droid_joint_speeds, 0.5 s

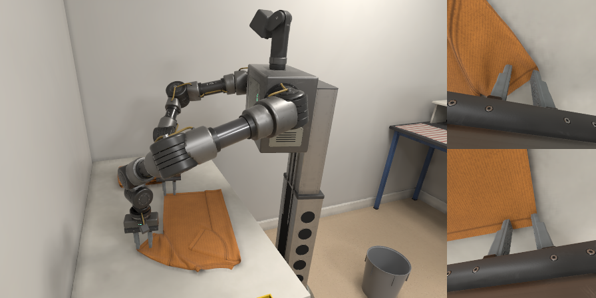R joints 82 5 -125 84 -54 -4 -105, 488 -88 19, -1 0 -100, 100 9 0, 32. L joints 79 27 -116 78 -57 -3 57, 546 260 21, 0 -1 -100, 100 8 0, 32. Torso joints 830. Base. Camera 346 1066 730, -9 -92 -39, -100 8 2

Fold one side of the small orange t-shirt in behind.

[-0.03, -0.01, -0.01, -0.04, 0.02, 0.00, -0.02, 0.71, -0.02, -0.01, 0.00, -0.03, 0.02, 0.00, -0.02, 0.71, 0.000, 0.000, 0.000, 0.000]
